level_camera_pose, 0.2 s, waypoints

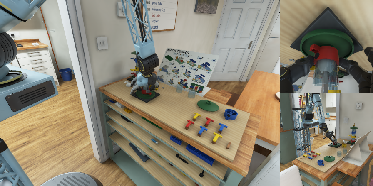R 43 402 801, 1 81 58, -100 1 0, 51, tips 0 -38 175, 30 95 176, 0 36 177, -30 95 176. Camera 471, 0 48 88, 100 -1 0
R511601450501581558400501500051t500500500i500500500m500500500r500500500

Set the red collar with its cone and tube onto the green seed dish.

R511601450501583556400501500036t500526492i500501500m500461486
